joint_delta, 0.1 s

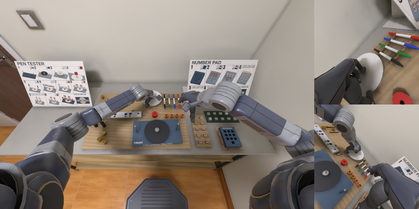R joints 56 68 -82 122 50 -79 40, 439 -139 212, 0 0 -100, 94 34 0, 96, tips 15 -12 123, 21 106 124, 4 106 125, -13 107 122, -28 104 102. L joints 20 58 -82 65 36 -52 39, 619 48 45, 0 0 -100, -97 26 0, 31, tips 16 -15 108, 16 -79 109, 6 -44 64, -10 -41 57, -21 -41 52. Torso joints 619. Base. Head 0 52. Camera 110 -1 673, 62 0 -79, 0 -100 0

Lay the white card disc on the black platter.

L506498499515494492506485t501492499i501508498m500500499r499500500l500500500 B500500500
